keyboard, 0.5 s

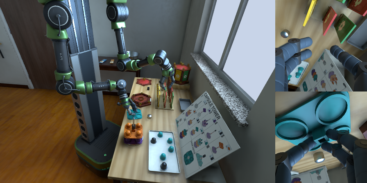R -5 695 827, 52 85 9, 17 -21 96, 10, tips 0 -16 145, 12 16 147, -12 7 146. L 230 519 909, 3 99 -12, 96 1 27, 30, tips 0 24 146, 12 -23 146, -12 -23 147. Base. Camera 722, 1 53 85, 100 -3 0

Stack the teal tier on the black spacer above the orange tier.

R> r60 s29 e1 x10 thumb 0 -2 1 middle 0 3 2
